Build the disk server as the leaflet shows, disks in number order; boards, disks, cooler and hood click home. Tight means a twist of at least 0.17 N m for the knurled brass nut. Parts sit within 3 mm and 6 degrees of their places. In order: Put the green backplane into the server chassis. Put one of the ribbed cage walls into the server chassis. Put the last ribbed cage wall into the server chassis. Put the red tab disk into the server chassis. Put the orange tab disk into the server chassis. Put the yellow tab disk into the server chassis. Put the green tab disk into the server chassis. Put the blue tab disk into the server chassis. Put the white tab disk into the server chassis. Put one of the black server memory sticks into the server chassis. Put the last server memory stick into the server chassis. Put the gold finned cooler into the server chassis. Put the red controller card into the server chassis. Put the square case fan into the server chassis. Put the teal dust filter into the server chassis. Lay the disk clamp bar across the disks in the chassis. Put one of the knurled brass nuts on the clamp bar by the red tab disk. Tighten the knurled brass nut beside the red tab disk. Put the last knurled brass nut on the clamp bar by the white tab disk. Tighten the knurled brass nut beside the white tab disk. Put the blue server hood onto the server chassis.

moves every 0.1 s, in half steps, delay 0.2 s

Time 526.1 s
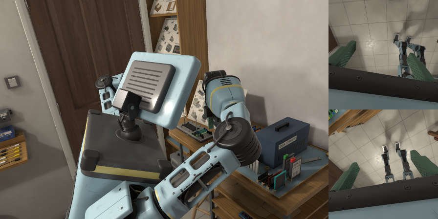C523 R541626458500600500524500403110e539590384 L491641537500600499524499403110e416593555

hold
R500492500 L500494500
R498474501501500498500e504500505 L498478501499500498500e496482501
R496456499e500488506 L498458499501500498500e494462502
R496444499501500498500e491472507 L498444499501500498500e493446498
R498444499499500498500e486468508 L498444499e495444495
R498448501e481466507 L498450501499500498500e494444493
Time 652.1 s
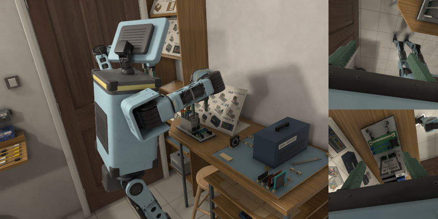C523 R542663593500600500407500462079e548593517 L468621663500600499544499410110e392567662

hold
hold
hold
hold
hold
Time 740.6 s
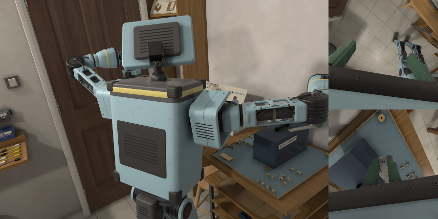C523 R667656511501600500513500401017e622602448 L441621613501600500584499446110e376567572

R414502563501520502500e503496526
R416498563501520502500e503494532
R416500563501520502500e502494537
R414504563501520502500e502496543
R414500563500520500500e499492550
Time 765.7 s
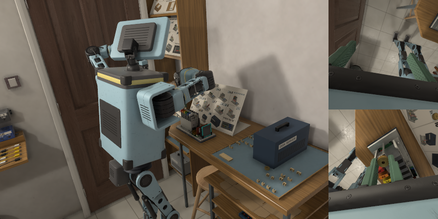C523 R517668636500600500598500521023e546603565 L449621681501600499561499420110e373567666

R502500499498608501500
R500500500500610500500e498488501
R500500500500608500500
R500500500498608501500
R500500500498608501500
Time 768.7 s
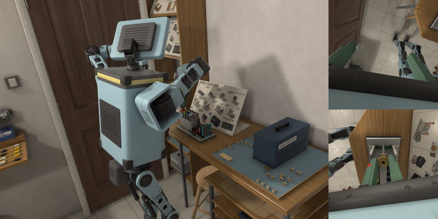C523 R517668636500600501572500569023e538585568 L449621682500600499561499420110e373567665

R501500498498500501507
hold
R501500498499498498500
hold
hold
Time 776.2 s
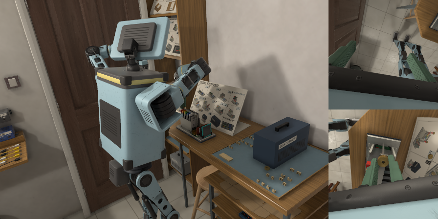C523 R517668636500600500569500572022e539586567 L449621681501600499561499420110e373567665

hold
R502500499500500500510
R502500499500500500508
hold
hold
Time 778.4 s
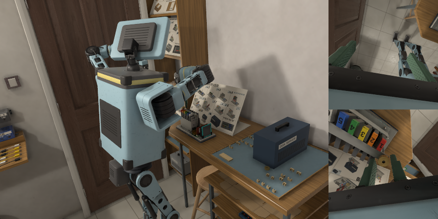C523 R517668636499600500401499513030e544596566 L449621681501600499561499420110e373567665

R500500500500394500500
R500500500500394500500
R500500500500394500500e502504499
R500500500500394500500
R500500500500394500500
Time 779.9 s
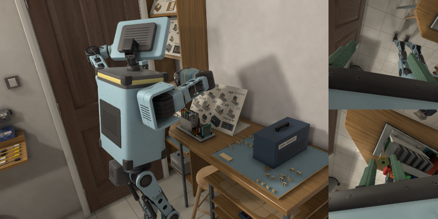C523 R517668636500600500599500485030e546603565 L449621681500600499561499420110e373567666

R500502500
hold
R500498500500500500492
hold
R500500500500500500492
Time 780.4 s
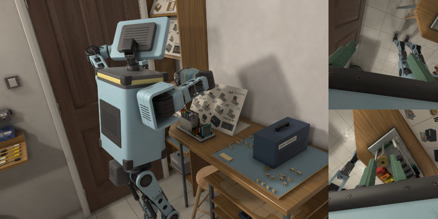C523 R517668636500600500599500513030e546603565 L449621681500600499561499420110e373567665

hold
R502500499500500500492
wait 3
R500500500500546500500
R502500499500590500500
R500500500498606501500
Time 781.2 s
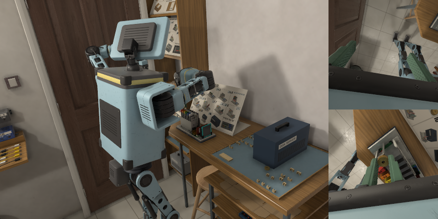C523 R517668636500600500600500509022e546603565 L449621681501600499561499420110e373567665

R500500500498606501500
R500500500500606500500
R500500500500606500500
R500500500498606501500
R500500500498606501500e497486503
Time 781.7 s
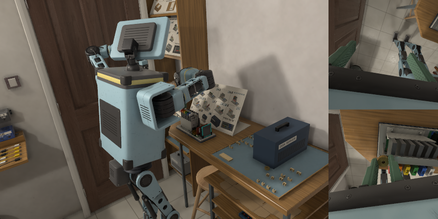C523 R517668636500600501561501421022e545602565 L449621681501600499561499420110e373567665

R500500500498608501500
R500500500499608498500
R500500500498606499500
R500500500498606501500
R501500502500606500500
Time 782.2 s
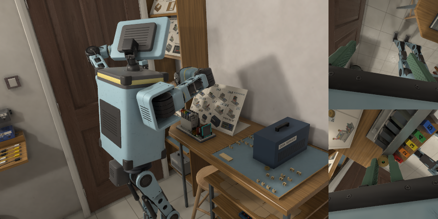C523 R517668636500600500466500406022e545599566 L449621681500600499561499420110e373567665

R501500502500606500500
R501500502500608500500
R501500502500608500500
R501500502500606500500e494484502
R501500502500606500500
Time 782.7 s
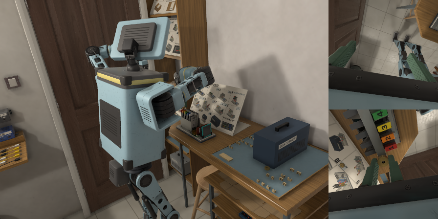C523 R517668636500600500402500479022e544597566 L449621681500600499561499420110e373567665

R501500502500606500500
R501500502498606501500
R502500501498606501500
R502500501499608498500
R502500499499606498500
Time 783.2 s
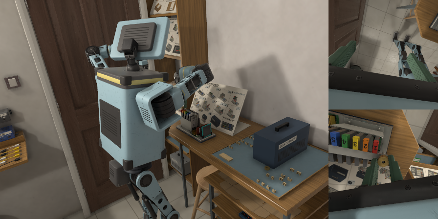C523 R517668636499600500430499571022e543593566 L449621681500600499561499420110e373567665

R502500499499606498500e490478503
R502500499498606501500
R502500499498606501500
R502500499498608499500
R502500499498600499500
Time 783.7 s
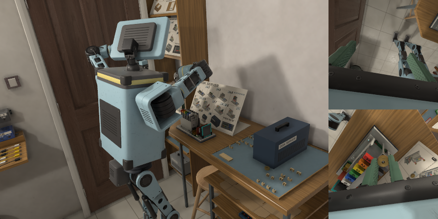C523 R517668636499600501513500599022e541589567 L449621681501600499561499420110e373567665

R502500499500562500500
R502500499500522500500
hold
hold
R502500499500500500510
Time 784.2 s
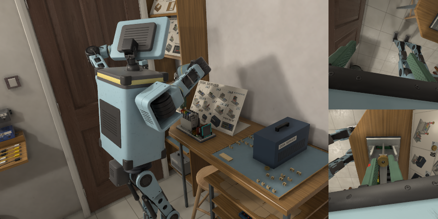C523 R517668636500600501573500568022e539586567 L449621681500600499561499420110e373567665

R502500499500500500508
hold
hold
R498500501500474500500
R498500501500432500500
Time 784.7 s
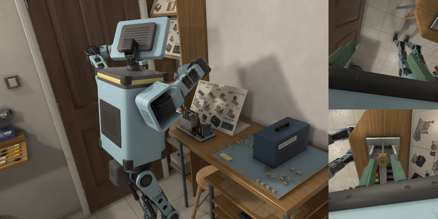C523 R517668636500600501573500568030e539586567 L449621681501600499561499420110e373567665

R500500500500404500500
R502500499500396500500
R500500500502394499500
R500500500502392499500
R498500501500392500500
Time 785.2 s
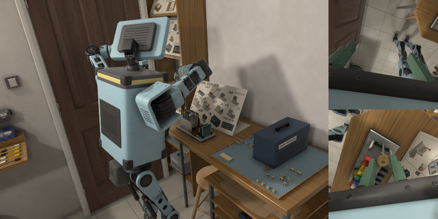C523 R517668636500600500508500600030e542591567 L449621681500600499561499420110e373567665

R500500500500394500500
R500500500502394499500e506508498
R500500500502394499500
R500500500500394500500
R500500500500394500500
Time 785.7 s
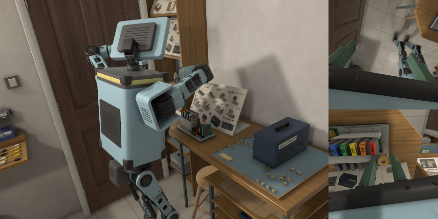C523 R517668636500600500420500560030e543594566 L449621681500600499561499420110e373567666

R500500500501394502500
R500500500500394500500
R501500502502394499500
R500500500502392499500
R500500500500392500500
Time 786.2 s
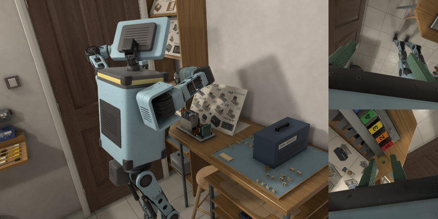C523 R517668636500600500407500464030e544598566 L449621681501600499561499420110e373567666

R500500500500394500500
R500502500500394500500e500504500
R500500500500394500500
R500498500500394500500
R500500500501394502500
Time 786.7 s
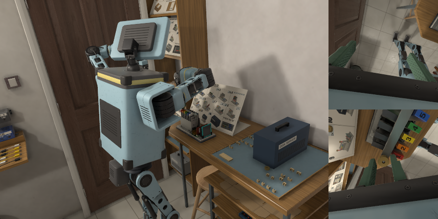C523 R517668636500600500471500404030e545600566 L449621681501600499561499420110e373567666

R500500500501394502500
R500500500502394499500
R500500500502392499500
R500500500500392500500
R500500500500394500500
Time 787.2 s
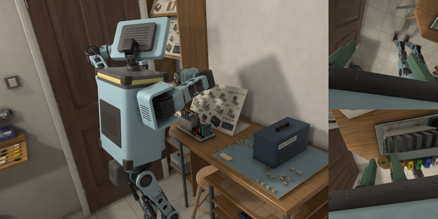C523 R517668636500600500565501424030e546602565 L449621681500600499561499420110e373567666

R498500501502394499500
R500500500502418499500
R500500500500460500500
hold
hold
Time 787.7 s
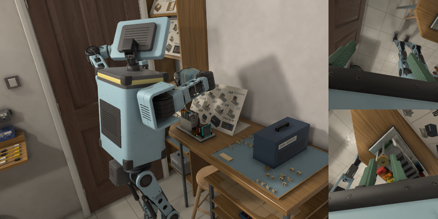C523 R517668636500600501599500512030e546604565 L449621681501600499561499420110e373567666

R500502500500502500492
hold
R500500500500500500492
hold
hold
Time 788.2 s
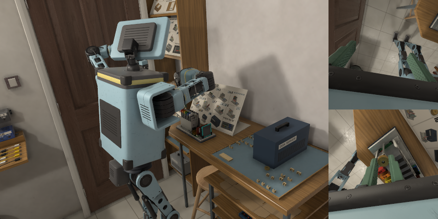C523 R517668636499600500599501513023e546604565 L449621681501600499561499420110e373567666

R502500499500500500492
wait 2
R502500499500544500500e498490501
R502500499498590499500
R500500500498606501500
R500500500500608500500
R500500500500606500500
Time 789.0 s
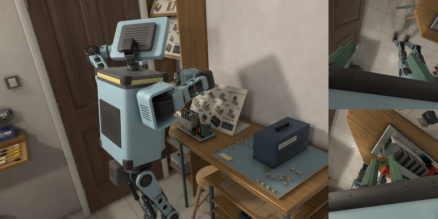C523 R517668636499600500596500471023e545603565 L449621681501600499561499420110e373567665

R500500500498606501500
R500500500498606501500
R500500500498606499500
R500500500499606498500
R500500500500608500500e498486501
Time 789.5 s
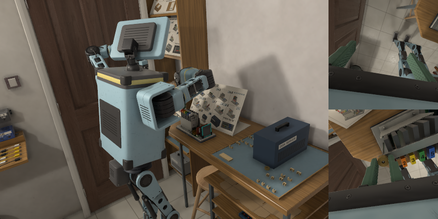C523 R517668636500600500516500401023e545602565 L449621681500600499561499420110e373567665

R500500500500608500500
R500500500498606501500
R501500502498606501500
R501500502500606500500
R501500502500606500500
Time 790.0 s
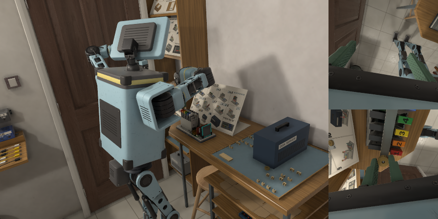C523 R517668636500600500432500427023e545599566 L449621681501600499561499420110e373567665

R501500502500608500500
R501500502500606500500e497482503
R501500502500606500500
R501500502500608500500
R501500502498608501500
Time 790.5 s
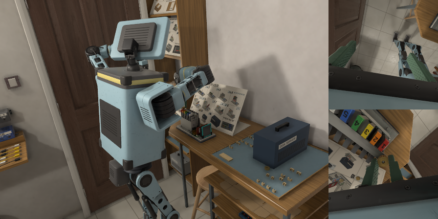C523 R517668636500600500404500528023e544595566 L449621681500600499561499420110e373567666

R502500501498606501500
R502500501499606498500
R502500501499606498500
R502500501498606499500
R502500499498608499500
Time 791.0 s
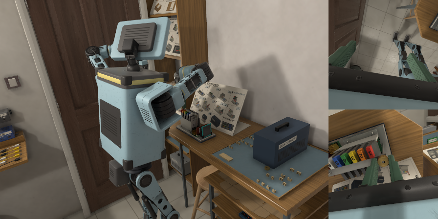C523 R517668636499600501473499596023e542592567 L449621681501600499561499420110e373567666

R502500499498608501500
R502500499498606501500e487476504
R502500499498598499500
R502500499498562499500
hold
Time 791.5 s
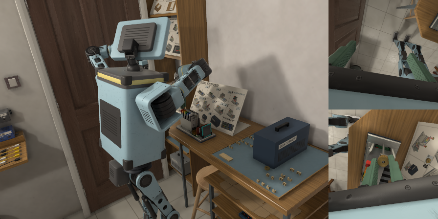C523 R517668636499600501558500581023e540588567 L449621681501600499561499420110e373567666

R502500499500504500500
hold
hold
R502500499500500500510
R502500499500500500507
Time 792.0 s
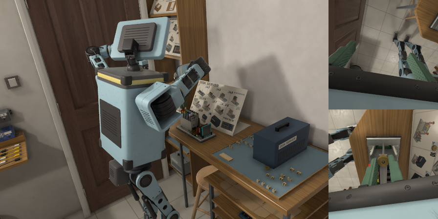C523 R517668636500600500573500569023e539586568 L449621681501600499561499420110e373567666

hold
hold
R500500500500492500500
R500500500500456500500
R500500500500416500500
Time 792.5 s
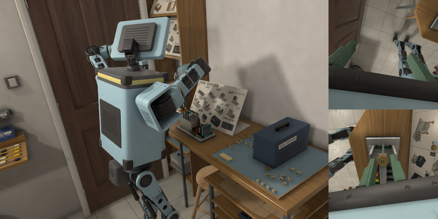C523 R517668636500600500571500570030e539586568 L449621681501600499561499420110e373567666

R498500501500398500500
R500500500502396499500
R500500500502396501500
R500500500500396500500
R500500500500396500500
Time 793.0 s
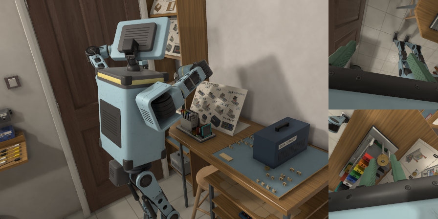C523 R517668636500600500499500600030e541590567 L449621681501600499561499420110e373567666

R498500501500396500500
R500500500502396499500
R500500500502396499500
R500500500500396500500
R500500500500396500500
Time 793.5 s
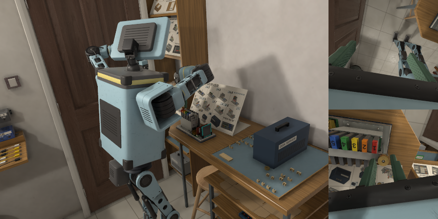C523 R517668636500600500411500546030e544595566 L449621681501600499561499420110e373567666

R500502500501396502500
R500500500502394501500
R500500500502394499500e501504498
R500500500500396500500
R500500500500396500500
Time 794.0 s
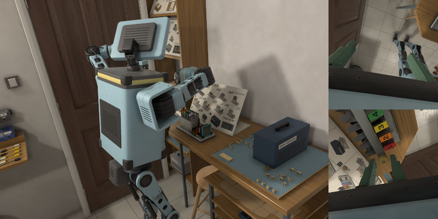C523 R517668636499600500409500459030e545598566 L449621681500600499561499420110e373567666

R500502500500396500500
R500500500502396499500
R500500500502396499500
R500498500500396500500
R501500502500396500500
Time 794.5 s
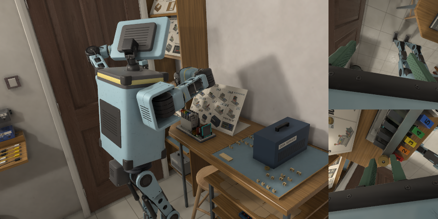C523 R517668636500600500494500400030e545601565 L449621681500600499561499420110e373567665

R499500502500396500500
R498500501500402500500
R499500498500440500500
R501500498500480500500
R500500500
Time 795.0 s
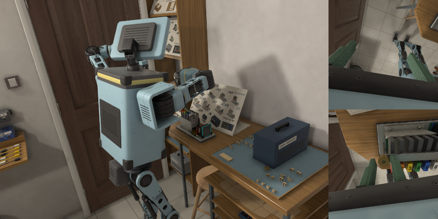C523 R517668636500600500569500428030e545603566 L449621681501600499561499420110e373567665

R501500502500500500492
hold
R500500500500500500492
R500500500500500500492
hold
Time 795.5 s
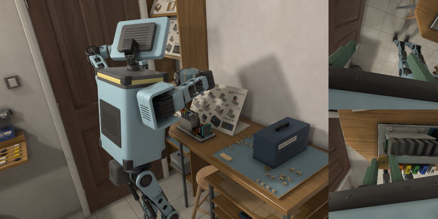C523 R517668636500600500572500430023e545603566 L449621681501600499561499420110e373567665

R500500500500500500492
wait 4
R498500499
hold
hold
R498500499500544500500
R498500499500588500500e500488500
R498500499500602500500
R498500499499604502500
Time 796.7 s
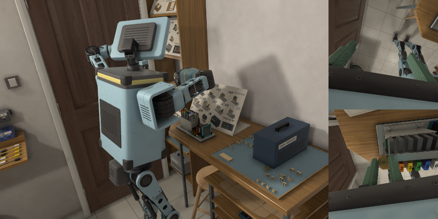C523 R517668636500600500554500416022e545603565 L449621681500600499561499420110e373567665

R498500499499604502500
R498500499500604500500
R498500501500604500500
R498500501498604501500
R498500501498604501500e494486502
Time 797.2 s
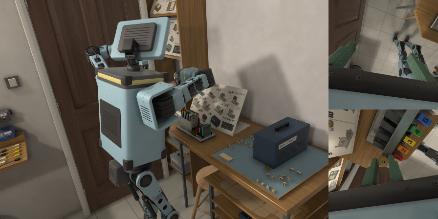C523 R517668636500600500461500408022e545600566 L449621681500600499561499420110e373567666

R498500501500604500500
R498500501500604500500
R499500502500602500500
R499500502500602500500
R501500502500604500500
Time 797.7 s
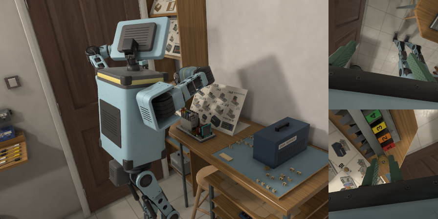C523 R517668636500600500400500491022e544597566 L449621681500600499561499420110e373567666

R501500502500604500500
R501500502500604500500
R500500500500606500500
R500500500500598500500e494482502
R500500500500562500500
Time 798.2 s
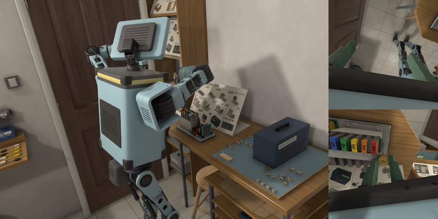C523 R517668636500600500430500571023e543595566 L449621681500600499561499420110e373567666

R500500500498524501500
hold
hold
R500500500500536500500
R500500500500572500500
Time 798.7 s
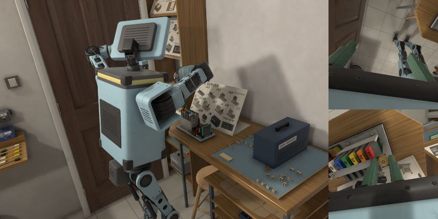C523 R517668636500600500460500592023e542592567 L449621681500600499561499420110e373567666

R502500499500586500500
R502500499500582500500
R499500498498552501500
hold
hold
